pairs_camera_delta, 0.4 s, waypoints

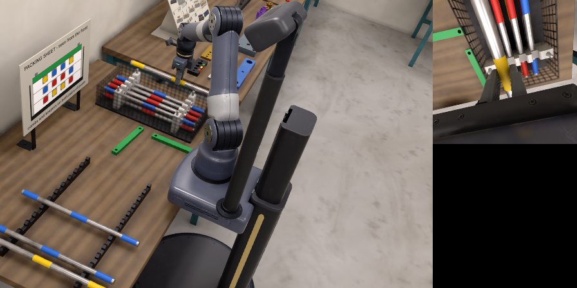R -154 -266 1990, -21 74 64, 34 -55 76, 19. Base. Camera 2137, 21 -74 -64

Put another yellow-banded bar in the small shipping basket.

position x=-84 y=+7 z=+15 rotation rx=+0.1 ry=+0.0 rz=+0.0 grip=-19 | base forward=+0 left=+0 turn_left=+0.0
